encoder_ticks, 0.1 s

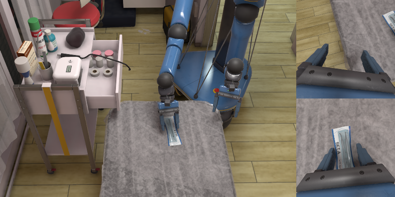R joints -43 58 31 18 -53 151, 612 349 507, 26 58 -77, 91 -41 0, 60. L joints 40 -3 144 0 -105 171, 368 456 561, 45 38 -81, 53 -84 -9, 94. Torso joints 219. Camera 1261 1118 1791, -38 -56 -73, -83 56 0
1563,2710,2399,2254,1439,3761,60,2501,2009,3690,2047,854,3992,94,219

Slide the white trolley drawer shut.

1564,2690,2460,2246,1399,3775,60,2501,2009,3690,2047,854,3992,94,219
